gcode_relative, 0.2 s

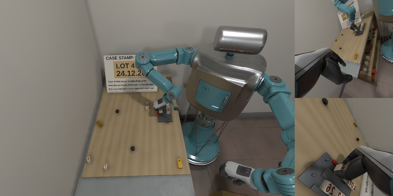R 347 -243 69, -32 -5 -95, 64 -75 -18, 10, tips 15 29 125, 15 64 126, 7 44 66. L 586 258 261, -2 2 -100, -6 100 2, 21, tips 15 -22 125, 15 -72 126, 7 -43 74. Base. Camera 940 154 925, -53 -46 -72, -64 76 -1

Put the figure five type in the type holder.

T1 G91 G1 X-0.8 Y-0.3 Z-8.4 A0.0 B0.0 C0.0 S0.0
T2 G91 G1 X0.0 Y0.0 Z0.0 A0.0 B0.0 C0.0 S20.7
